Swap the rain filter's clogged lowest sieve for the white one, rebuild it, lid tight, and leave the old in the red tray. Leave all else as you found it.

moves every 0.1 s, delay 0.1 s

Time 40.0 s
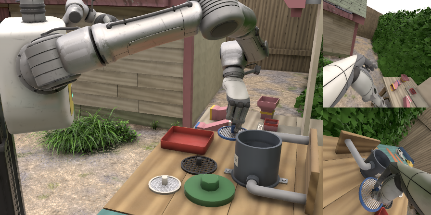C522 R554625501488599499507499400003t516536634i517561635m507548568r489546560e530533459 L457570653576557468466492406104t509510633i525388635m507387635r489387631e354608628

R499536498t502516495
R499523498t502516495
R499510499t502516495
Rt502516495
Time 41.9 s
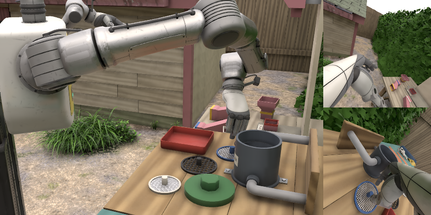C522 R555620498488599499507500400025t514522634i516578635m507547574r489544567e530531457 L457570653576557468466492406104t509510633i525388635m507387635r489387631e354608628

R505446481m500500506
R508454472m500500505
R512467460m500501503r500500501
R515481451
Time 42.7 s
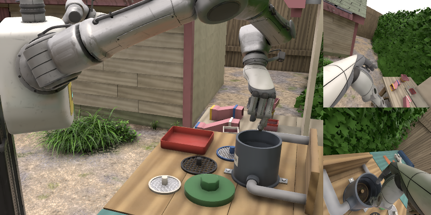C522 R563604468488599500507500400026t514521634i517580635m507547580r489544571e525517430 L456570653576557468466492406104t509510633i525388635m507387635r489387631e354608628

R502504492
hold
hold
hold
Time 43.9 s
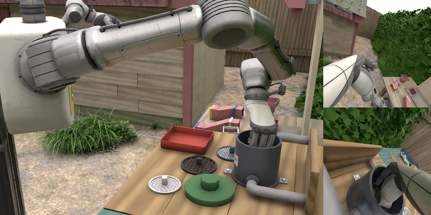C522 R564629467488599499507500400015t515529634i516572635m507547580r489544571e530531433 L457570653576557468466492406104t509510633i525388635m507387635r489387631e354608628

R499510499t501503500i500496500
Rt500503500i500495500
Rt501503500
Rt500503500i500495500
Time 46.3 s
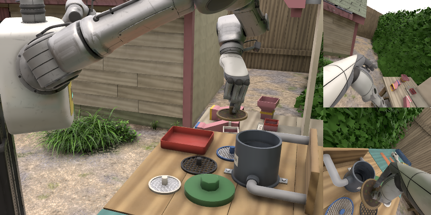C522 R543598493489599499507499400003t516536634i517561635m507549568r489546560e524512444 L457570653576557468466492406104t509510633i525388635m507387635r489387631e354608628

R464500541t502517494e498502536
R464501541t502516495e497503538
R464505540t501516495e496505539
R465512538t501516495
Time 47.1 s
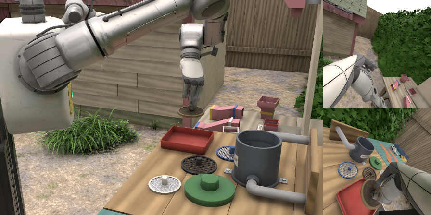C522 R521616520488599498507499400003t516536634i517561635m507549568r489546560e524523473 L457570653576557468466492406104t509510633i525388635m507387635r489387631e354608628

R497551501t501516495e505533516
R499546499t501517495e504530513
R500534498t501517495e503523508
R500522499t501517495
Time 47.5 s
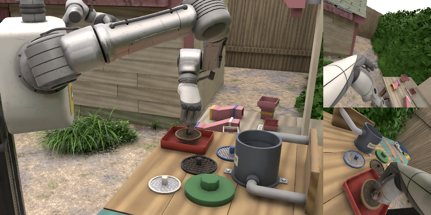C522 R521632521488599499507499400003t516536634i517561636m507549568r489546560e526535478 L457570653576557468466492406104t509510633i525388635m507387635r489387631e354608628

R499510499t501517494
Rt501516494
Rt501516494
Rt501516495
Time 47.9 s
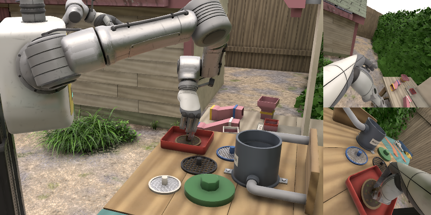C522 R521635521488599499507500400003t516536634i517561636m507549568r489546560e526537479 L456570653576557468466492406104t509510633i525388635m507387635r489387631e354608628

Rt501512496i502488495
R500500498t500504499i500496499
Rt500499500i500501500
R500500499
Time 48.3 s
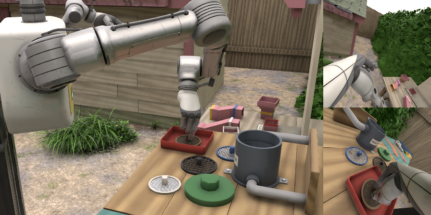C522 R521635521488599499507500400005t516535634i517562636m507549568r489546560e526537478 L457570653576557468466492406104t509510633i525388635m507387635r489387631e354608628

R499500499i500501500
R499500499t500499500
R499497499t500497500i500503500
R499486499t499493500i499509500m500499503r500499503
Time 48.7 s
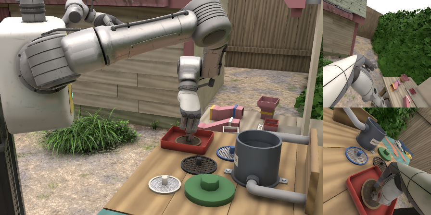C522 R521635521488599499507500400008t516533634i517564636m507549568r489546560e526537479 L457570653576557468466492406104t509510633i525388635m507387635r489387631e354608628

R499472498t499492500i499511500m500499504r500498506
R499457496t499495500m500499508r500497507
R498449492t500499500i500503500m500499504r500499506
R494451481t500501500m500500502r500500505
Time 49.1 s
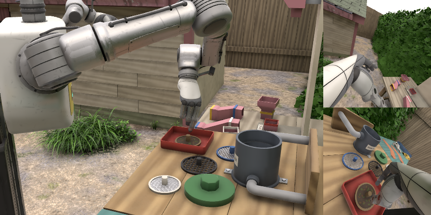C522 R520617519488599499507500400019t515526634i516575636m507547574r489544569e525526474 L456570653576557468466492406104t509510633i525388635m507387635r489387631e354608628

R490460469m500500502r500500503e497468470
R487478456e500476464
R486495448m500500502r500500501e503487461
R485506444m500500502e505495460
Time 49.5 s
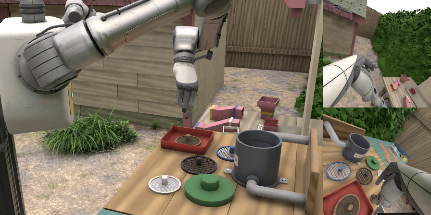C522 R515609503489599500507501400018t515527634i517575636m507547576r489543571e524516458 L456570653576557468466492406104t509510633i525388635m507387635r489387631e354608628

R484511445m499500502e504499462
R484513445m499500502e503501462
R484514445m500500502e502503463
R484515445m500500502
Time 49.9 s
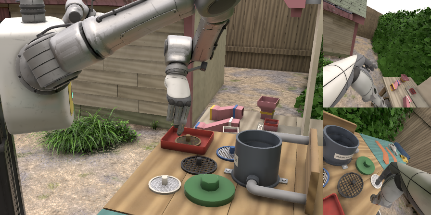C522 R507615479489599500507501400018t515527634i517575636m507547579r489544571e525515441 L456570653576557468466492406104t509510633i525388635m507387635r489387631e354608628

R484517446
R485521449
R487525454
R491524469
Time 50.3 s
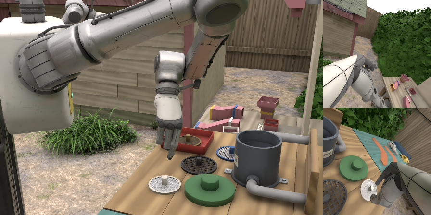C522 R501624459488599500507501400018t515527634i517575636m507547580r489544571e525520427 L456570653576557468466492406104t509510633i525388635m507387635r489387631e354608628

R495521483
R498513493e503508505
R499505498
hold
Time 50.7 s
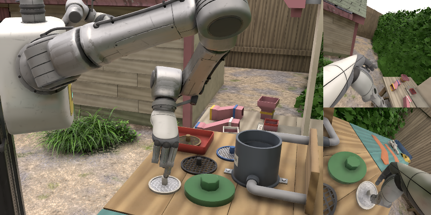C522 R500629457488599499507500400018t515527634i517575636m507547580r489544571e526523426 L457570653576557468466492406104t509510633i525388635m507387635r489387631e354608628

R499500499
hold
hold
R499508498t500501500i499497499
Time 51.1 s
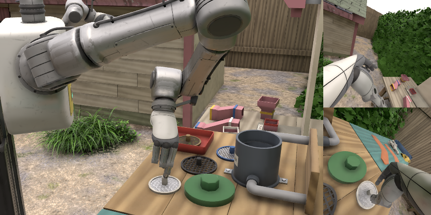C522 R500629457488599499507500400018t515527634i517575636m507547580r489544571e526523426 L457570653576557468466492406104t509510633i525388635m507387635r489387631e354608628

R498515498t501504500i500494499
R498518498
R499515499t501504500i500496500
R499509499t501503500i500497500
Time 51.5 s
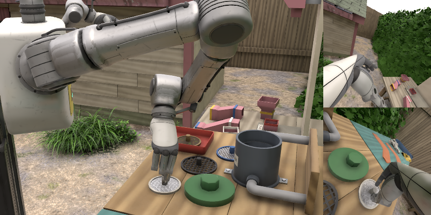C522 R500636456488599499507500400011t515531634i517569635m507547580r489544571e529529429 L457570653576557468466492406104t509510633i525388635m507387635r489387631e354608628

Rt500503500i500497500
Rt500503500i500496500
Rt500503500
Rt500504500i500496500
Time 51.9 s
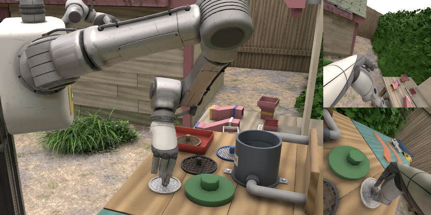C522 R500636456488599499507500400005t516535634i517565635m507547580r489544571e529529429 L456570653576557468466492406104t509510633i525388635m507387635r489387631e354608628

Rt501504500i501496500
Rt500502499i500497499
R500498499t500508497i501491497m500500498r500500498
R501487499t501515495i502486494m500500496r500500497
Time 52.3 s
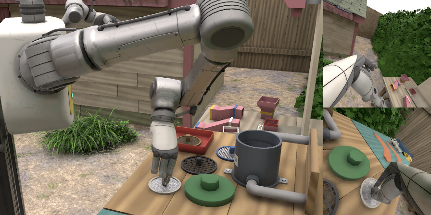C522 R500636456488599499507500400004t516535634i517564635m507547580r489544571e529529429 L457570653576557468466492406104t509510633i525388635m507387635r489387631e354608628

R504472500t501516495i502485495r500500497
R510458501t501517495m500500497r500500497
R517451503t501517495m500500497r500500497e482463478
R524449504t501516495m500500497r500500497e480465480
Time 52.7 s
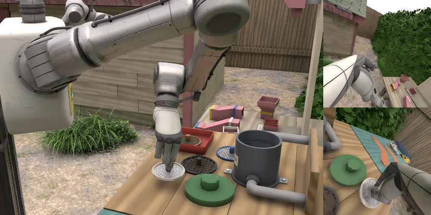C522 R504621457488599499507500400002t516537634i517563635m507547575r489544567e523517422 L456570653576557468466492406104t509510633i525388635m507387635r489387631e354608628

R530453505t501515495i503484494m500500497r500500497e481472483
R540463507t501515495m500500497r500501497e487482489
R548474509t501515495m500500497r500501497e495492498
R554486510t501515495m500500497r500501497e502500506
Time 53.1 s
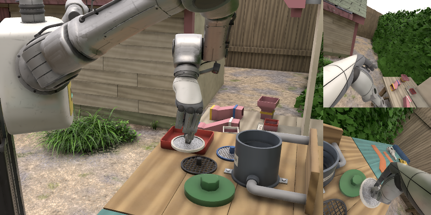C522 R520605460488599499507500400002t516537634i518563635m507548571r489545563e517509416 L456570653576557468466492406104t509510633i525388635m507387635r489387631e354608628

R556496510t501515495m500500497r500501498e507506512
R557500510t501515495m500501497e509509517
R557500510t501515495r500501499e510509520
R556500510t501515495
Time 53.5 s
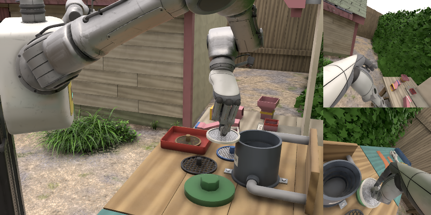C522 R544603464487599499506500400003t516537634i518563635m507548568r489546561e520512422 L457570653576557468466492406104t509510633i525388635m507387635r489387631e354608628

R554500510t501515495
R543501507t501515495
R530501505t501515495
R515501502t501515495
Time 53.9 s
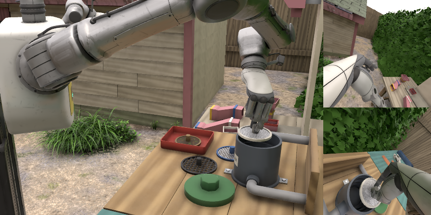C522 R563603467487599499507500400003t516537634i518563635m507549568r489546560e524516429 L457570653576557468466492406104t509510633i525388635m507387635r489387631e354608628

Rt501515495
R500502499t501515495
Rt501515495
Rt501515495
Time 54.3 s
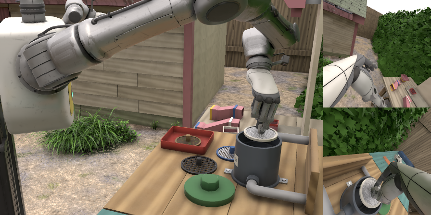C522 R564604467488599499507500400003t516537634i518563635m507549568r489546560e524517430 L456570653576557468466492406104t509510633i525388635m507387635r489387631e354608628

R499500498t501515495
R499500498t501515495
Rt502515495
R499500499t502515495
R498503500498500500500
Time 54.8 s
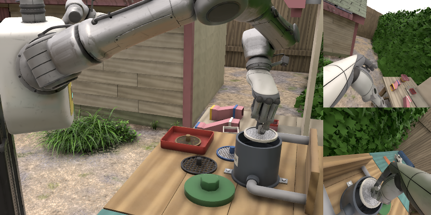C522 R564604467488599499507500400003t516537634i518563635m507549568r489546560e525517430 L457570653576557468466492406104t509510633i525388635m507387635r489387631e354608628

R497506500496500500500
R498505500
R499502499499500500500
hold
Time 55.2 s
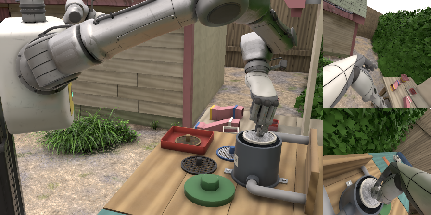C522 R563606467488599495507496400003t516537634i518563635m507549568r489546560e525518432 L457570653576557468466492406104t509510633i525388635m507387635r489387631e354608628

hold
R498509499
R498519499
R499527499
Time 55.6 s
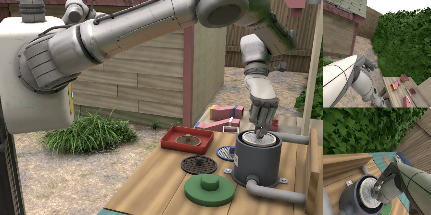C522 R563610467488599495507496400003t516537634i518563635m507549568r489546560e526520433 L456570653576557468466492406104t509510633i525388635m507387635r489387631e354608628

R500529499
R499528499500500500500e506515509
R499524499
R499521499
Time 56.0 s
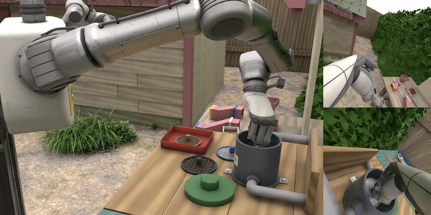C522 R563623468487599495507496400003t516537634i518563635m507549568r489546560e529526435 L457570653576557468466492406104t509510633i525388635m507387635r489387631e354608628

R499519498
R500517498
R500514499
R499508499
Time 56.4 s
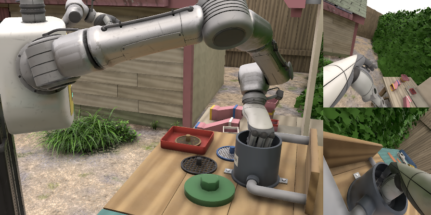C522 R563630467487599495507496400003t516537634i518563635m507549568r489546560e530531437 L457570653576557468466492406104t509510633i525388635m507387635r489387631e354608628

hold
R499499499
hold
Rt502512497i502488496
Rt500504499i500496499
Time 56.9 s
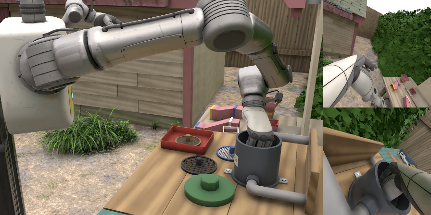C522 R563630467488599495507496400003t516537634i518563635m507549568r489546560e530532437 L457570653576557468466492406104t509510633i525388635m507387635r489387631e354608628

R499500499t500499500i500501500
R499501499
hold
Rt500499500i500501500
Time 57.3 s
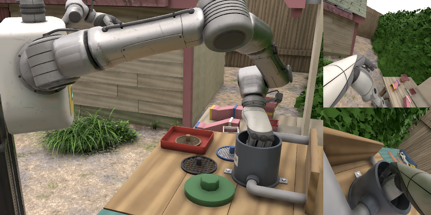C522 R563631467488599495507496400006t516535634i518565636m507549568r489546560e531532437 L456570653576557468466492406104t509510633i525388635m507387635r489387631e354608628

R500497498t499497500i499503500
R500485498t499493500i499508500m500499503r500499503
R499471499t499493500i499508500m500499505r500498506
R498461499m500499508r500497507
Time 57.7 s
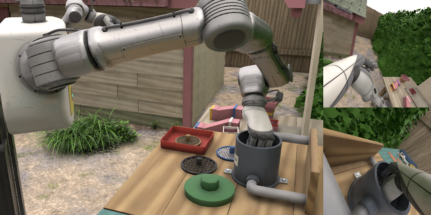C522 R563627467488599495507496400013t515530634i517571636m507548569r489545562e529528435 L457570653576557468466492406104t509510633i525388635m507387635r489387631e354608628

R499456499m500499506r500499506
R500455499m500501504r500500505
R500458500m500500502e491477499
R497468506m500500502r500500502
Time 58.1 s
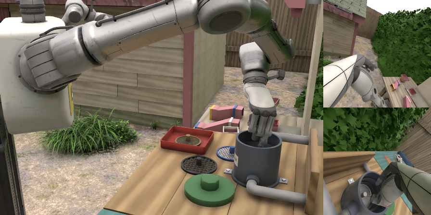C522 R563609467488599495507496400018t515527634i517575636m507547577r489544570e525518432 L456570653576557468466492406104t509510633i525388635m507387635r489387631e354608628

R494479514m500500502
R490492528m500500502
R487502540501500500500m500500502
R485512544
